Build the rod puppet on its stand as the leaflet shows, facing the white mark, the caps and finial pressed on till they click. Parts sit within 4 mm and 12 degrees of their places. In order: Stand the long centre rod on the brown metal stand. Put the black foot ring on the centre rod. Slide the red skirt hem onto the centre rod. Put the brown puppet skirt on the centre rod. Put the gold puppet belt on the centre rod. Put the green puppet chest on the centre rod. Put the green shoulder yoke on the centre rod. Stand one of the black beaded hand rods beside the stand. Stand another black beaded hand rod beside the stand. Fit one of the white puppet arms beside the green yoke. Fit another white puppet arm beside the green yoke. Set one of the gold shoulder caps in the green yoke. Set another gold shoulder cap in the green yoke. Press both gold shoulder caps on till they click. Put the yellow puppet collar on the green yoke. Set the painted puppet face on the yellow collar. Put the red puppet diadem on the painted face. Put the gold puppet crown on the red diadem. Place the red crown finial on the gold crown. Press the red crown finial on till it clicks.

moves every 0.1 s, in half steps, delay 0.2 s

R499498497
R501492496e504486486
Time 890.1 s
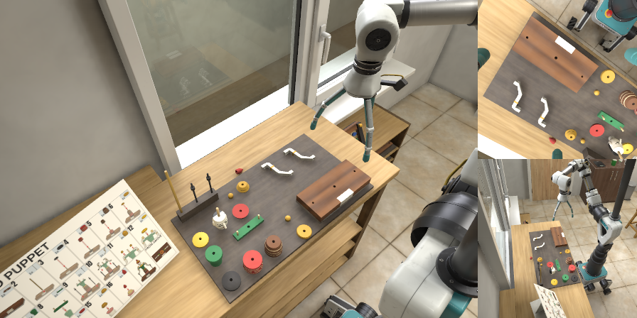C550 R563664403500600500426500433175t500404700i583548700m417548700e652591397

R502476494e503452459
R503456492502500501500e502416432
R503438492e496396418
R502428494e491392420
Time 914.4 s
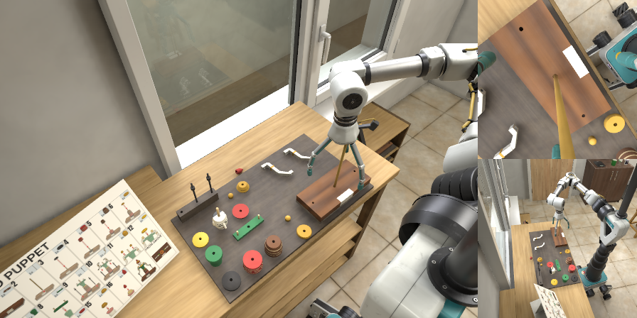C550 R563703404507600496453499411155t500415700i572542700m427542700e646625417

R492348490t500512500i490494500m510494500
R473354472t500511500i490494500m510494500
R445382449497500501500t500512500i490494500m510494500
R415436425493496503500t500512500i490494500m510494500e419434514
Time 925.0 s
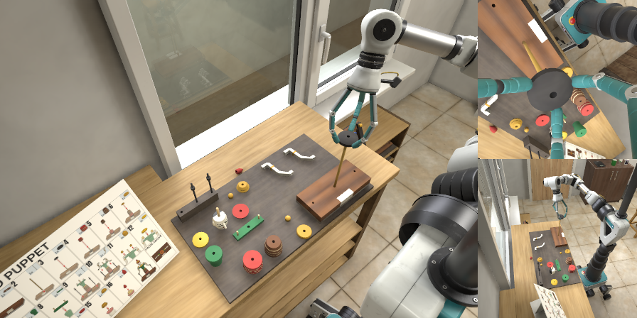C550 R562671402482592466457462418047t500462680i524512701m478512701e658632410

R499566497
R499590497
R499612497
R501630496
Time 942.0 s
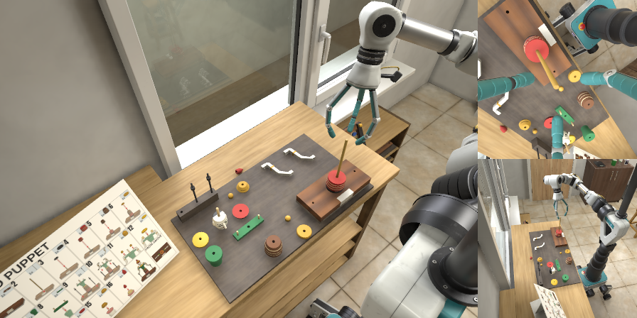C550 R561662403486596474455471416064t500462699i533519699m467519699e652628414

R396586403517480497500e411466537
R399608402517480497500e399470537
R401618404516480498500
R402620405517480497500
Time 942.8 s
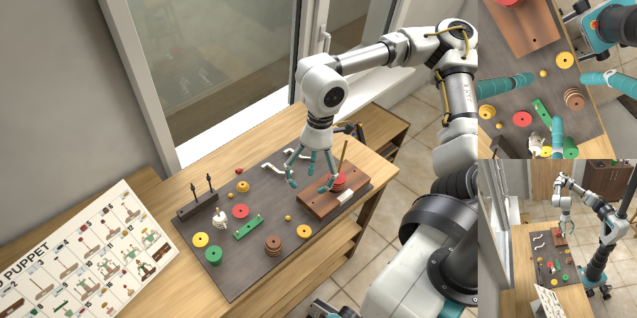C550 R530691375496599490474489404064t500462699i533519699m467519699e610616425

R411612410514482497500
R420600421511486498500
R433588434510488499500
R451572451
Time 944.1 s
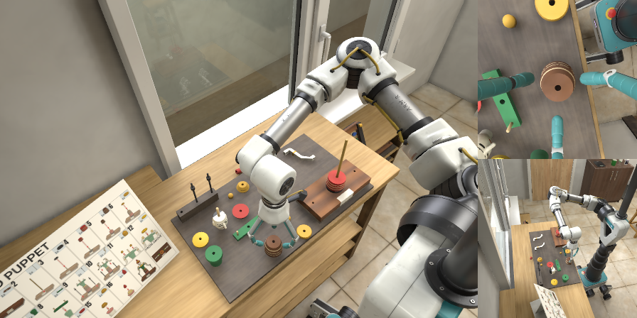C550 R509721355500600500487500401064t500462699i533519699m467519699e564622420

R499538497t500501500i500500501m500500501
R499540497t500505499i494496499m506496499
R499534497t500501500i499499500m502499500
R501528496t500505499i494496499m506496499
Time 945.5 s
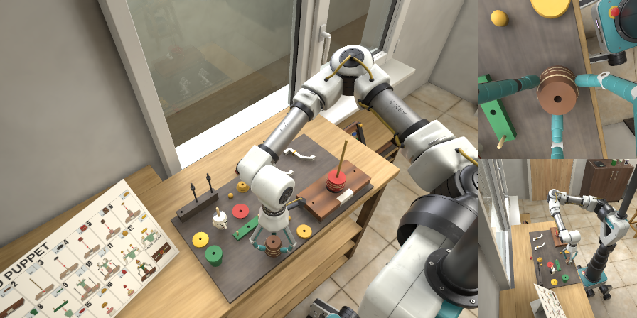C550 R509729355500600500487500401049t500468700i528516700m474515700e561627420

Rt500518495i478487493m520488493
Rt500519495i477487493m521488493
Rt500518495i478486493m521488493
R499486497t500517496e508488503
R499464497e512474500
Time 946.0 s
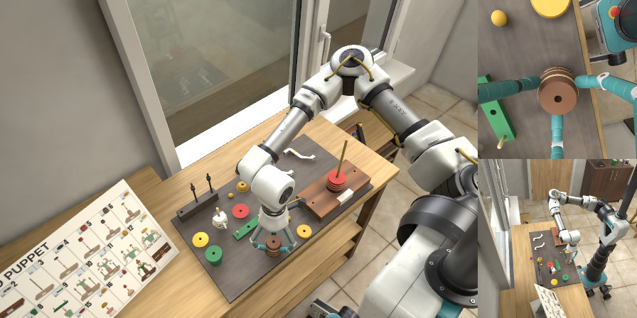C550 R509729355500600500487500401046t500471699i526516699m475515699e561627420

R509436508
R526410526500504500500
R549394549500508500500
R569384569500514500500
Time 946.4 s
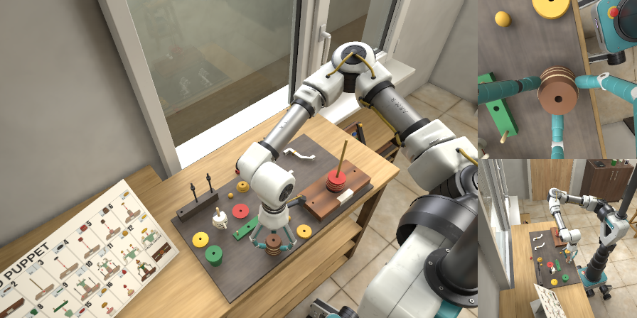C550 R509724356500600500487500401046t500471699i526516699m475515699e565622420

R580378582500518500500
R587376586501520498500
R588374589501520498500e670466504
R586374588501522498500e666474494
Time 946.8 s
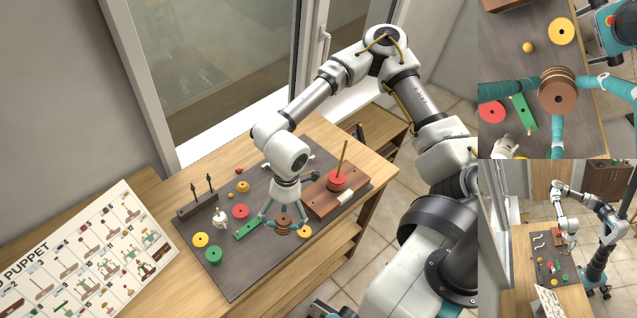C550 R520706367499600500479499402046t500471699i526516699m475515699e589614425

R586374588501522498500e662484487
R586374588501522498500e649496481
R586378588501522498500e636502475
R583380585501520498500
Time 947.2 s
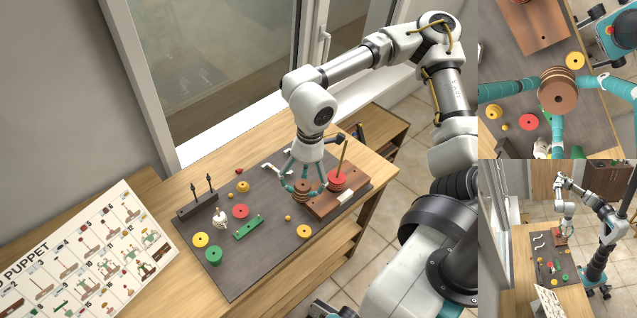C550 R534686382499600500468500405046t500471699i526516699m475515699e615611423

R576390577501520498500
R568404568499516497500t500516496i478484492m521488493
R556426556499514497500
R544450543
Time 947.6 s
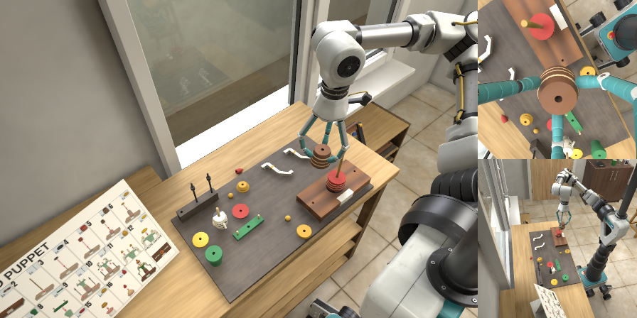C550 R545669394499600500458499409046t500471699i526516699m475515699e629611420

R531470530
hold
hold
R501496498503500499500
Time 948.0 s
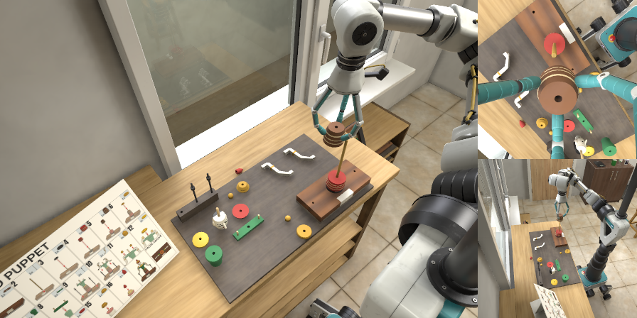C550 R554660403500600499453499412046t500471699i526515699m476515699e637613417

hold
hold
R512500496
R526504498498500499500
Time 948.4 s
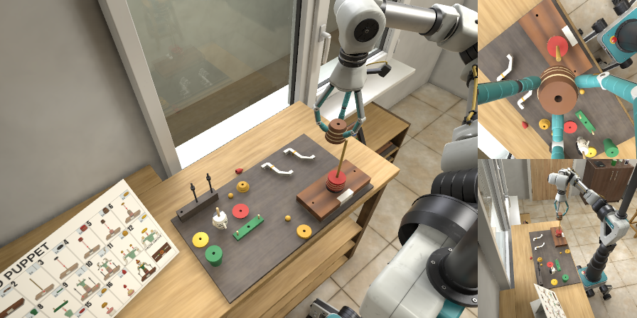C550 R554659404500600500453500412046t500471699i526515699m476515699e637613417

R535506497
R540506498
R534506496
R524506497499500497500
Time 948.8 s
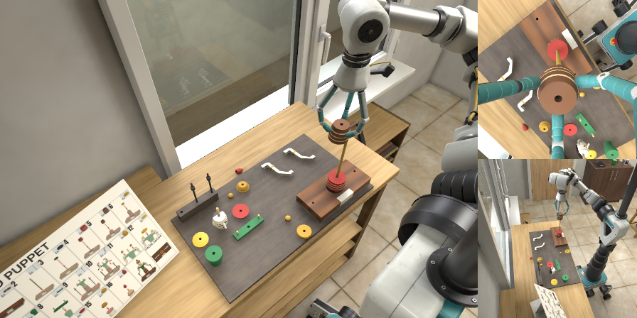C550 R558660404500600499453500412046t500471699i526515699m476515699e641616416

R515506495
R509508497
R505510496
R502512497500500500500
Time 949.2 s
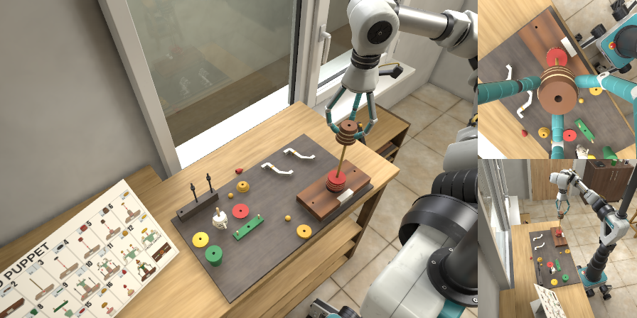C550 R562662404501600499453500412046t500471699i526515699m476515699e644618416

R501516498
R501522498
R501530498
R501538498e520518494
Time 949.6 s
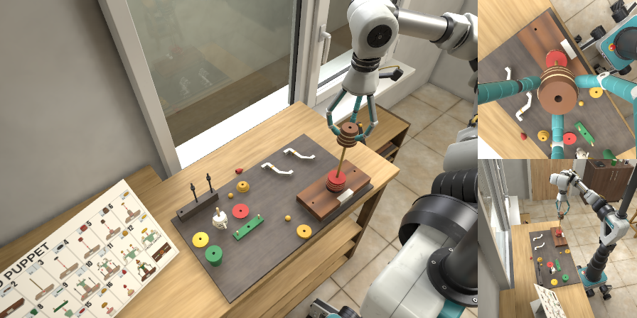C550 R563664404501600499453500412046t500471699i526515699m476515699e645619416

R501552498
R499568497
R499592497
R501612496
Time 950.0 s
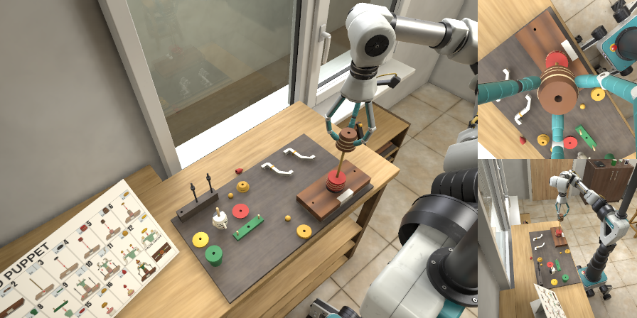C550 R563671404501600499453500412046t500471699i526515699m476515699e647622415

R501620496
R501620496
R501606496e523532494
R501592496
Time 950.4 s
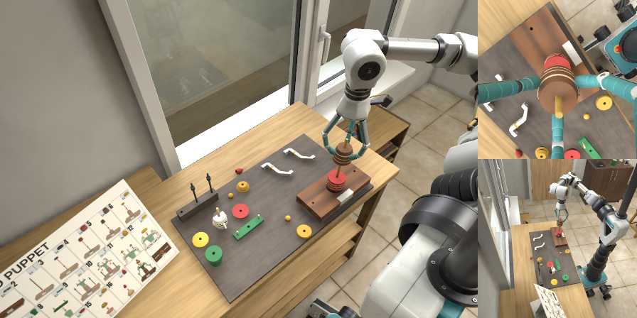C550 R563688404501600499453500412046t500471699i526515699m476515699e649629415

R501570496
R501550496
R499530497
Ri477486492m520487493
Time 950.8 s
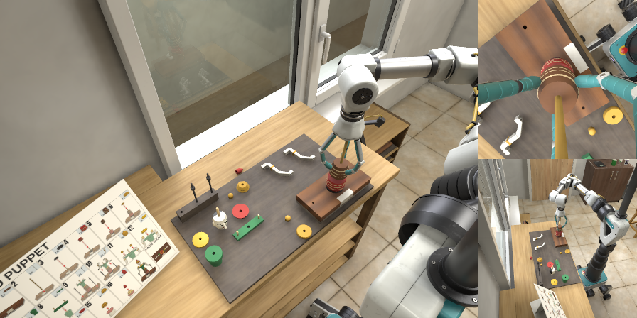C550 R563702404501600499453500412046t500471699i526515699m476515699e650631415

hold
hold
Rt500512498i483489495m515490496
Rt500504499i494496499m505497499
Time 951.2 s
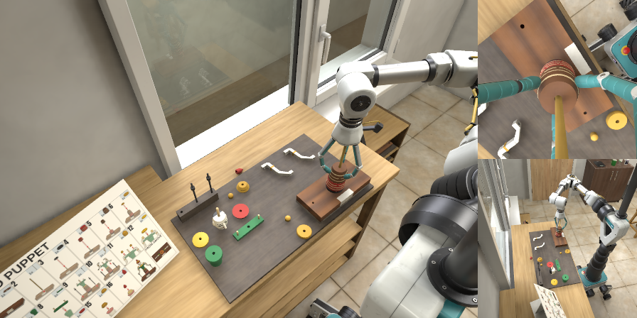C550 R563706404501600499453500412046t500471699i526515699m476515699e650632415

Rt500499500i501500500m500501500
Ri501501500m499501500
Rt500499500i501501500m499501500
Rt500499500m499500500
Rm499500500
R499496497
R499492497
R499474497
R499452497
R499420497m499501500
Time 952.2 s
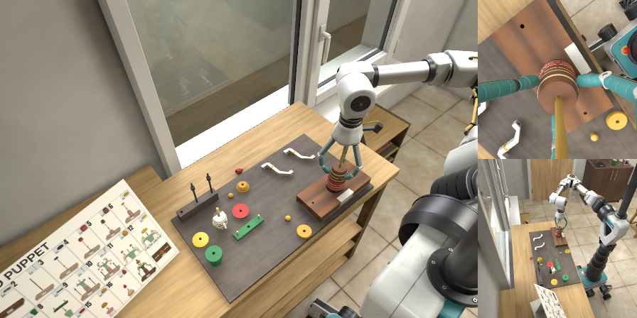C550 R563706404501600499453499412052t500468699i529517700m473516699e650632415

R499392497t500499500
R498364496
R496348492m499500500e491454499
R482348473500496500500
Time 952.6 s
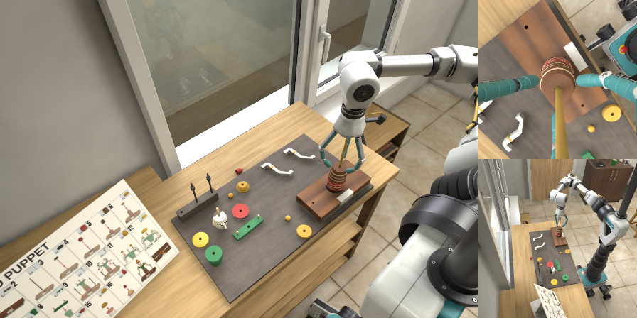C550 R563693404501600499453499412053t500467699i529517700m472517699e649629415

R462366449500490500500
R437422418500478500500
R418482396500468500500e405438524
R412540387502462501500
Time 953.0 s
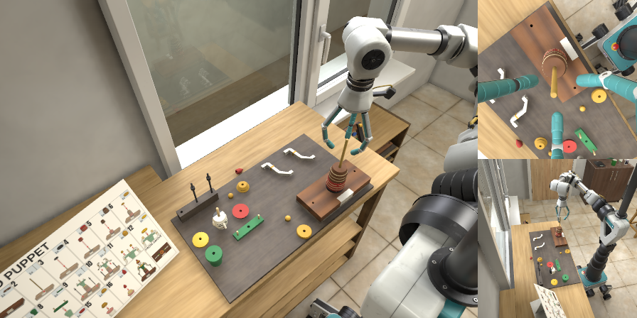C550 R560671400500600499455499410053t500467699i529517700m471517699e641618417

R412574387502460501500
R422602396501462503500
R431620409499466502500
R442636424499476502500e394526526
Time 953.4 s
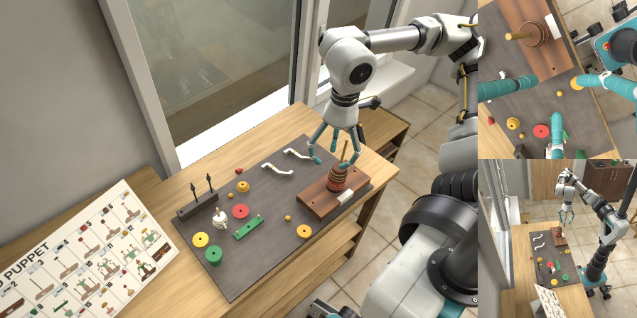C550 R546676383501600501474501403053t500467699i529517700m471517699e621610422

R455646437e402534522
R467648452
R478646464
R487630477
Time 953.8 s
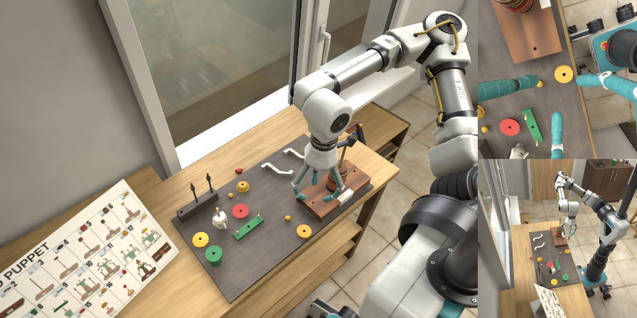C550 R537698372501600501487501401053t500467699i529517700m471517699e603614425

R492614483
R495588489e477546509
R497568493e488534507
R499540497
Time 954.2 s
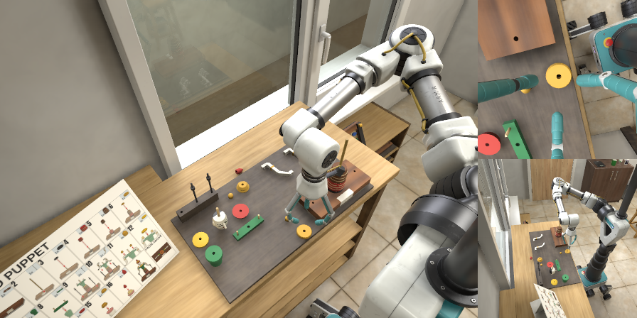C550 R534717368501600500487500401053t500467699i529517700m471517699e595621427

R499520497
hold
R499502497
hold
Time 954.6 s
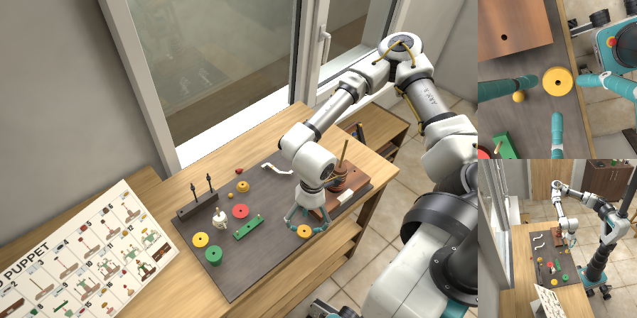C550 R534725368500600500487500401053t500467699i529517700m471517699e592625428

hold
R499512497
R499528497
R499542497
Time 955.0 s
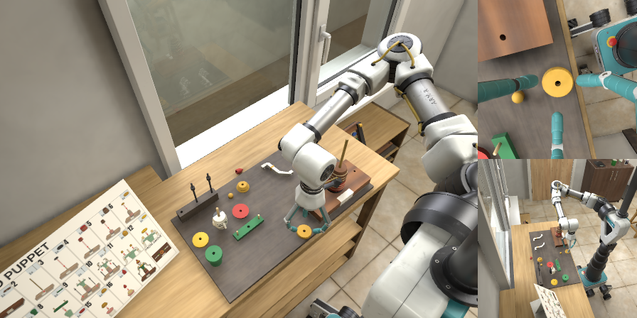C550 R534726368500600500487500401053t500467699i529517700m471517699e592626428

R499546497
R499540497
R499530497
R499518497
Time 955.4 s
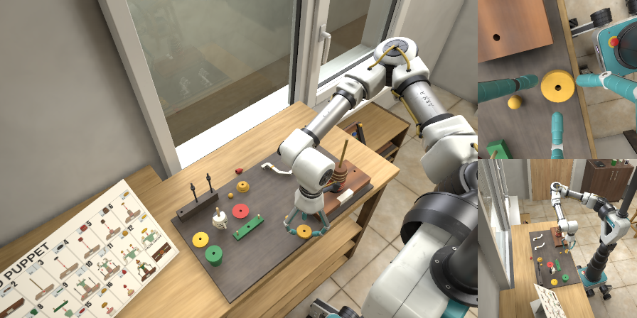C550 R534731368500600500487500401053t500467699i529517700m471517699e591629428

hold
hold
hold
hold
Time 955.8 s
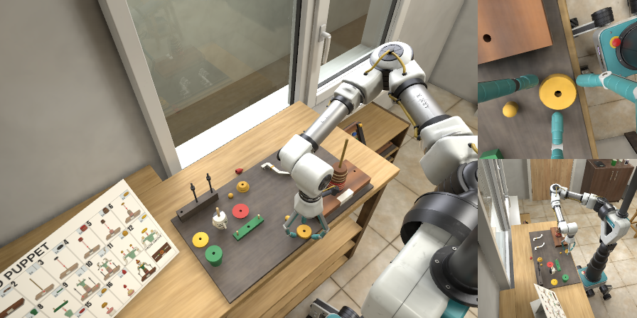C550 R534736368500600500487500401053t500467699i529517700m471517699e590632428

Rt500505500i495497500m504497500
Rt500510500i491494500m509495500
Rt500503500i496497499m504498500
Rt500507498i490494497m510494497
Rt500513496i482490494m518490494
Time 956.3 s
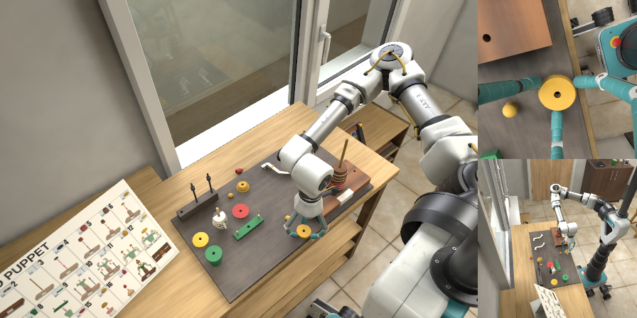C550 R534736368500600500487500401044t500472700i525514700m475514700e590632428

Rt500515495i479489493m520489493
Rt500514496
Ri479488493m519488493
R499486497
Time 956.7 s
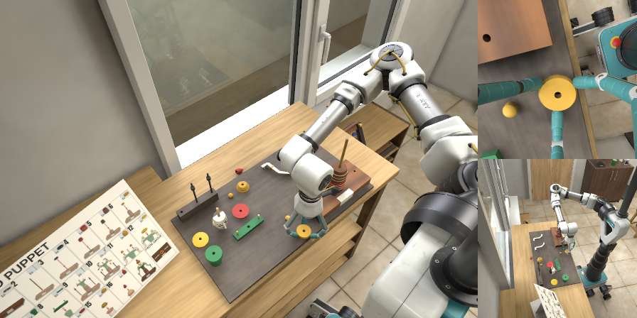C550 R534736368500600500487500401042t500473698i524514699m476514699e590632428

R499464497
R506434506500502500500
R516406520500506500500
R529382540500510500500
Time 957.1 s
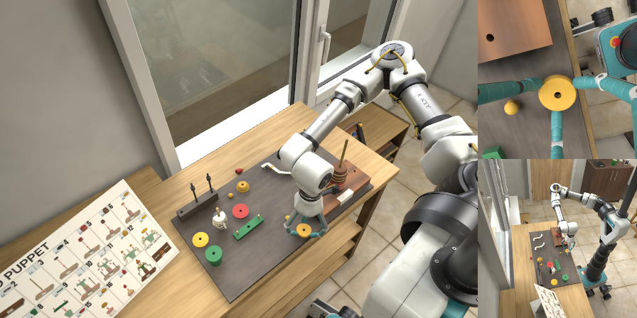C550 R534733368500600500487500401042t500473698i524514699m476514699e590631428

R538366559500516500500e629444489
R545358570500520500500e648446482
R549354575500524500500
R550352576500526500500m520489494
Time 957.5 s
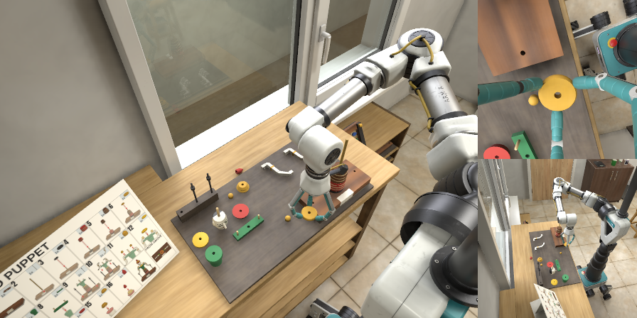C550 R539712376499600500480500402042t500473698i524514699m476514699e609621427

R550352576499528497500
R549354575499526497500
R548358572499524497500
R544370567501522498500e572488471
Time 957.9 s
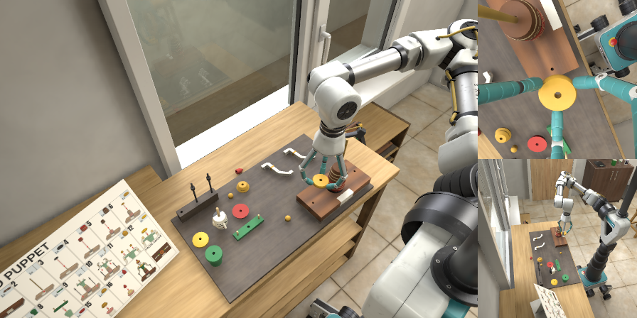C550 R547689389499600500466500406042t500473698i524514699m476514699e629617422

R540386560501518498500e555486474
R533410548501514498500e542490480
R525438538501510498500
R517462525
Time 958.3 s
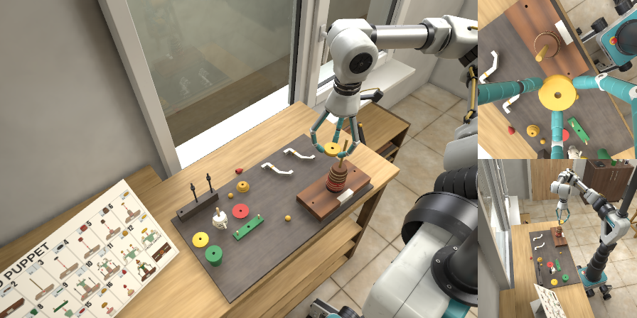C550 R554670400499600500456499410042t500473698i524514699m476514699e639614418

R510480514501504498500
hold
hold
R499498497
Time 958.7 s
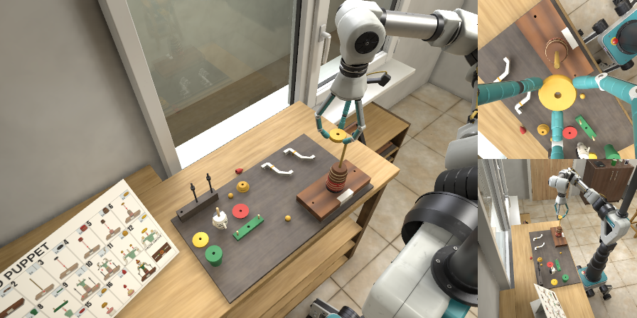C550 R556665403500600500453500412042t500473698i524514699m476514699e641614417

hold
R502500497e507520500
R514502497
R526504498499500502500
R534506499
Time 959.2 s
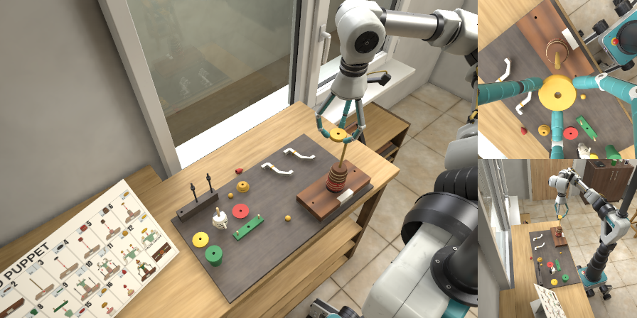C550 R557666403500600500453500412042t500473698i524514699m476514699e641616417

R538508496496500502500
R531508496
R521508497
R511508498t500513497i479489493m520489493
